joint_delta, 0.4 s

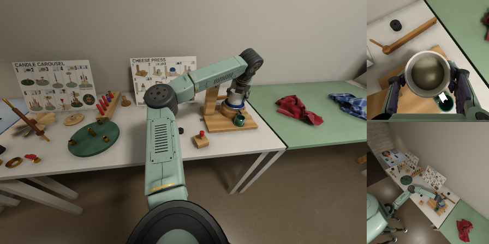R joints -10 103 80 83 99 81 -44, 804 -364 135, 42 -24 -87, -50 -86 0, 74. Torso joints 586. Base. Head -6 43. Camera 238 -8 500, 72 -7 -69, -10 -99 0

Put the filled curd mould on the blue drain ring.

R499498500501499499500516 B500500500
